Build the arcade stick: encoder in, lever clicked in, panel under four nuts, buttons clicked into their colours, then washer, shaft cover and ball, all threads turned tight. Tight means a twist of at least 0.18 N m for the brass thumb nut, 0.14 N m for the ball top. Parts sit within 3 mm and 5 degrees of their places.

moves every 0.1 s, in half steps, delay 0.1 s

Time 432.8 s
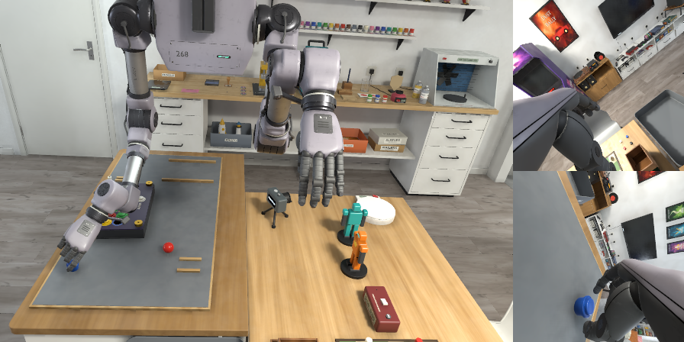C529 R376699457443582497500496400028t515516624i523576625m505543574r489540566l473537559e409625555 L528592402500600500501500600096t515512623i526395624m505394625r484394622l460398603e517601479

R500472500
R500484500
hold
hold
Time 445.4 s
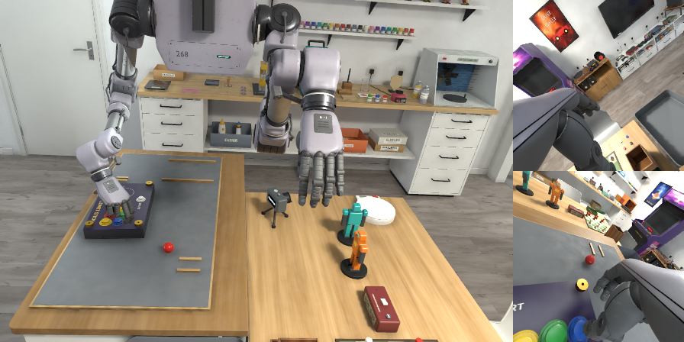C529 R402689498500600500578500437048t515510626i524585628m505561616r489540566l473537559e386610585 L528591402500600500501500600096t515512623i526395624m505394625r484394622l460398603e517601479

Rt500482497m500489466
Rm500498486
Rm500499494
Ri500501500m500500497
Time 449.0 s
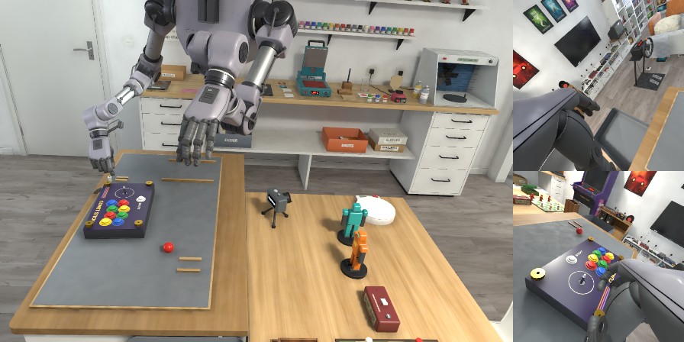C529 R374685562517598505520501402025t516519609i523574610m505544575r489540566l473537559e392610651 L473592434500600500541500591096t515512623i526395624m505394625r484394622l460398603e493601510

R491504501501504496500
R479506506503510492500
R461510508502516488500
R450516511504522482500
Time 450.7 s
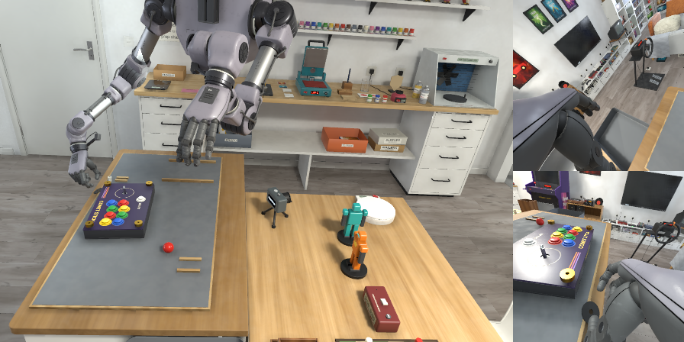C529 R353702566544590501487507401025t516519609i523574610m505544575r489540566l473537559e379610637 L473592434500600500541500591096t515512623i526395624m505394625r484394622l460398603e493601510

R496522499499498502500
R501532496499496502500
R509538499501496503500
R511532499
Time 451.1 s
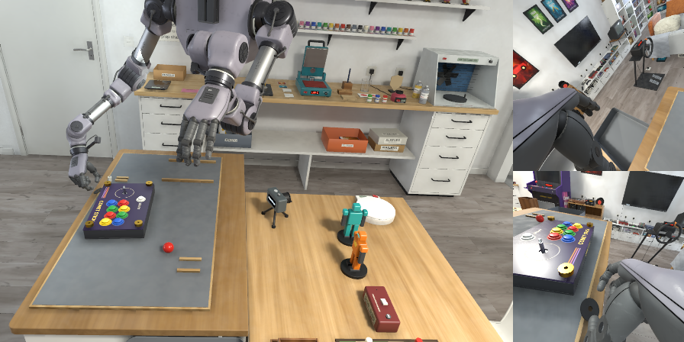C529 R353706566543590501489507401025t516519609i523574610m505544575r489540566l473537559e380612633 L473592434500600500541500591096t515512623i526395624m505394625r484394622l460398603e493601510

R511524499
hold
R502504501
Rt500499499
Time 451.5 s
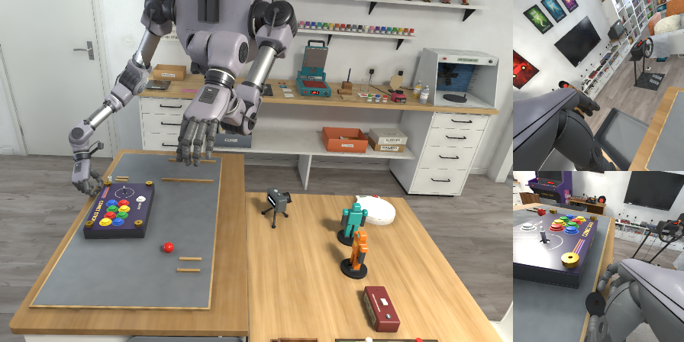C529 R355711566542591502489507401025t516519609i523574610m505544575r489540566l473537559e382615629 L473592434500600500541500591096t515512623i526395624m505394625r484394622l460398603e493601510

hold
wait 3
R498500499
hold
hold
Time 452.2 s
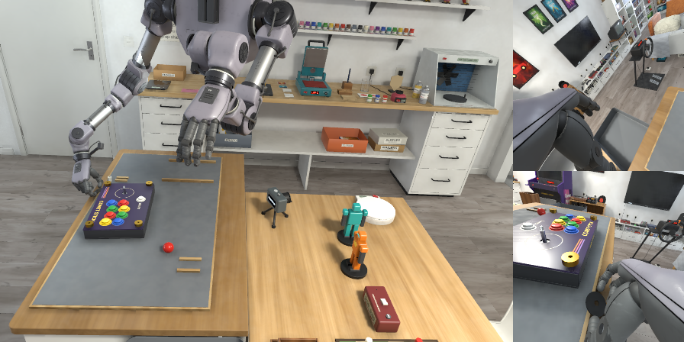C529 R355712566542591502489507401025t516518608i523574610m505544575r489540566l473537559e382615629 L473592434500600500541500591096t515512623i526395624m505394625r484394622l460398603e493601510

hold
Rt500505500i500497500
Rt500506500i500495500
Ri500495500
Ri500495500
Ri500495500
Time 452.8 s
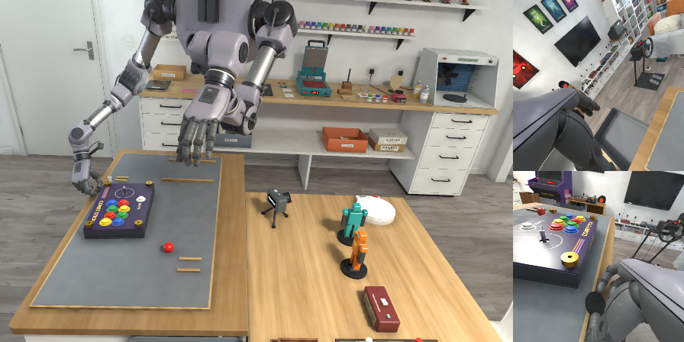C529 R355711566542591502489507401018t516524608i523569610m505544575r489540566l473537559e382615629 L473592434500600500541500591096t515512623i526395624m505394625r484394622l460398603e493601510

Rt500498500i500499499m500500499
Rt500501499i500497498m500500497r500501498l500501499
Rt500502499r500500497l500500497
Rt500504499i500496499m500500497r500500497
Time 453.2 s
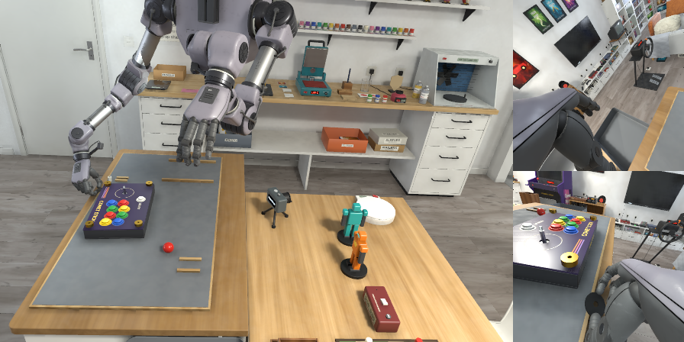C529 R355711566542591502489507401018t516523608i523567609m505544573r489540564l473538558e382615629 L473592434500600500541500591096t515512623i526395624m505394625r484394622l460398603e493601510

R500498500m500500497r500500497l500500498
R496490499m500500497r500500497l500500498
R490476499m500500497r500500497l500500498
R491448497499498502500m500500497r500501497l500500498
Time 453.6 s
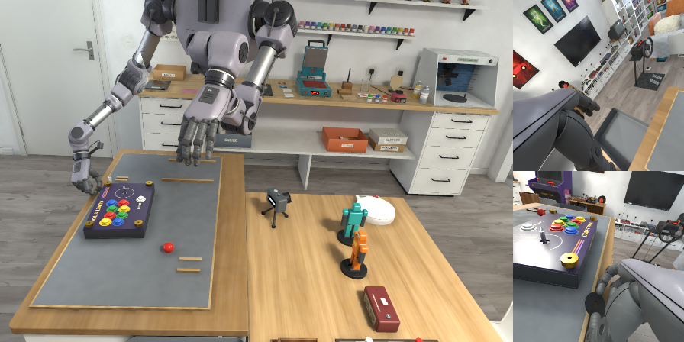C529 R354711566542591502489507401017t515523608i523567609m505544569r489540561l473538556e381614630 L474592434500600500541500591096t515512623i526395624m505394625r484394622l460398603e493601510

R501424492498494506500
R525418483496490511500m500500497l500501499
R549422472494484517500m500501498r500501499l500501499
R568446466494480519500
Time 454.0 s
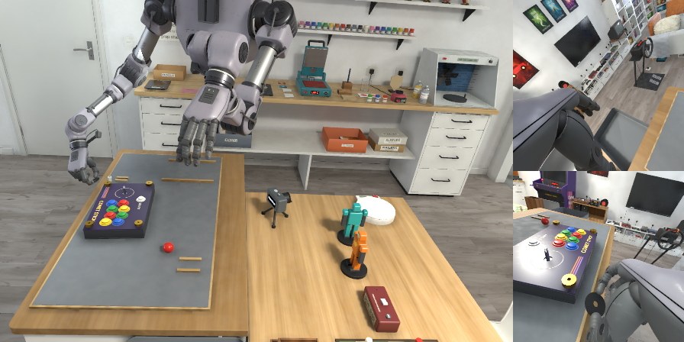C529 R356694563536593503495505400017t515524608i523568609m505544565r488541558l473538553e381608644 L473592435500600500541500591096t515512623i526395624m505394625r484394622l460398603e493601510

R575468460494476523500
R580478457494476525500l500501499
R580478457494476525500
R577478459494474525500
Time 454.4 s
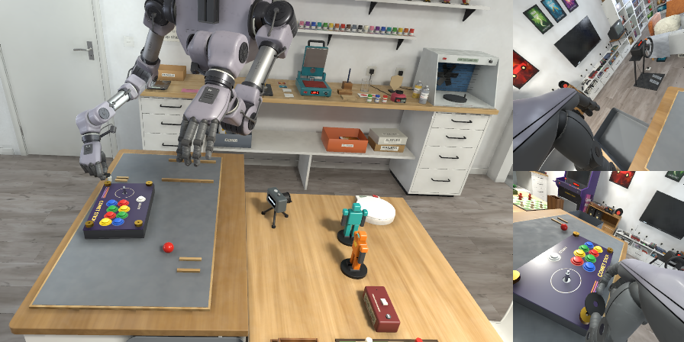C529 R370688556521598503509501400017t515524608i523568609m505545565r488542557l473539553e392613645 L473591434500600500541500591096t515512623i526395624m505394625r484394622l460398603e493601510

R572480461494476523500
R557484469495482520500
R539488479497488514500
R520494490498492506500
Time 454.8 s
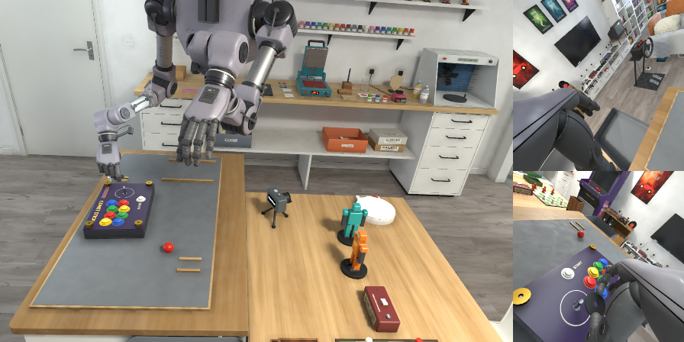C529 R384683548503600501526500403017t515524608i523568609m505545565r488542557l472539552e413620640 L474591434500600500541500591096t515512623i526395624m505394625r484394622l460398603e493601510

R508498496
hold
R500500500500500500500
hold
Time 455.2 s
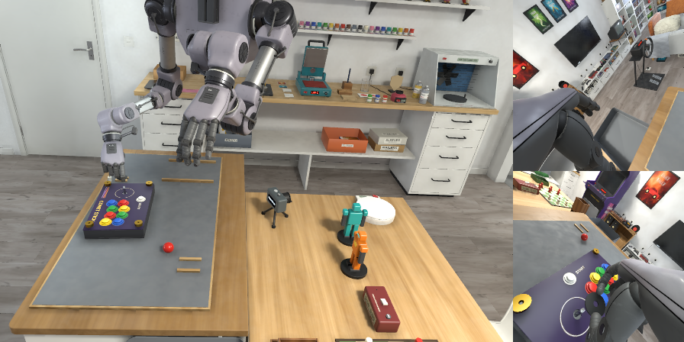C529 R387682547500600500529500404017t515524608i523568609m505545565r488542557l472539552e417621638 L473592434500600500541500591096t515512623i526395624m505394625r484394622l460398603e493601510

hold
R502520501
R502540501
R504546499499500497500
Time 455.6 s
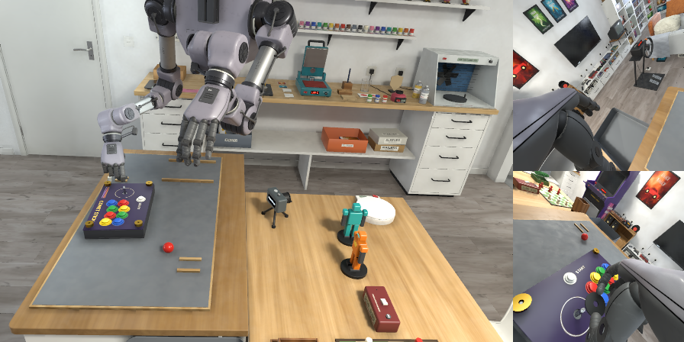C529 R387684547500600500529500404017t515524608i523568609m505545565r488542557l472539552e417621638 L473592434500600500541500591096t515512623i526395624m505394625r484394622l460398603e493601510

R502542501
R502532501
R500522500
R500510500
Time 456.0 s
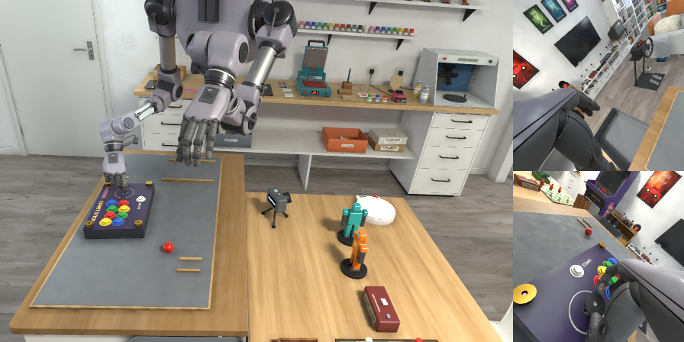C529 R388693547501600500529499404017t515524608i523568609m505545565r488542557l472539552e418622635 L473592434500600500541500591096t515512623i526395624m505394625r484394622l460398603e493601510

hold
R500500500
hold
R500502500
R500508500
R500516500
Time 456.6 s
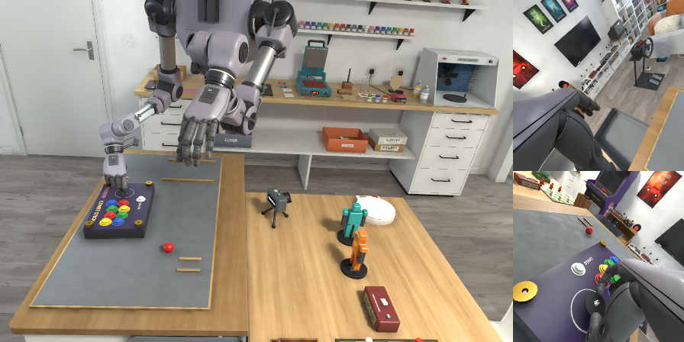C529 R388695547501600500529499404017t515524608i523568609m505545565r488542557l472539552e418622635 L473592434500600500541500591096t515512623i526395624m505394625r484394622l460398603e493601510

R500522500
R500520500
R500512500
hold
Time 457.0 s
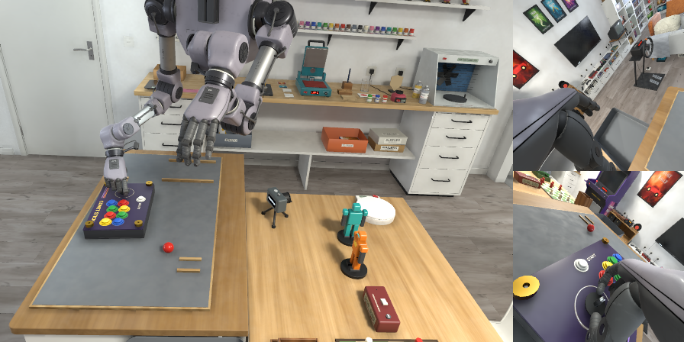C529 R388699547501600500529499404017t515524608i523568609m505545565r488542557l472539552e418623633 L473592434500600500541500591096t515512623i526395624m505394625r484394622l460398603e493601510

hold
hold
Rt501501500i500497499
Rt501500500i500499500
Rt500499500i500501500
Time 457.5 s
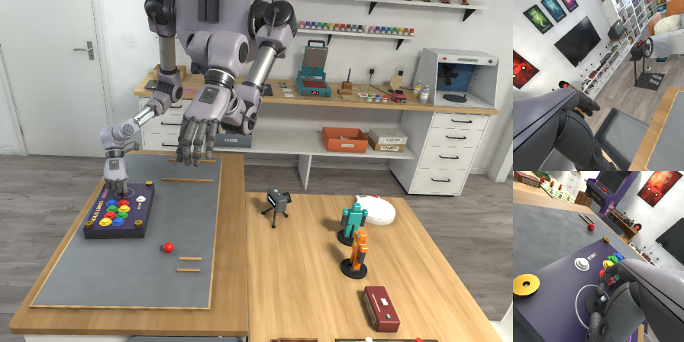C529 R388699547501600500529499404018t516523609i523567609m505545565r488542557l472539552e418623633 L473592434500600500541500591096t515512623i526395624m505394625r484394622l460398603e493601510

hold
Rt499498500i500502500
R500496500t500497500i501504500m500499505r500499504l500499504
R500478500t500498500m500500506r500499505
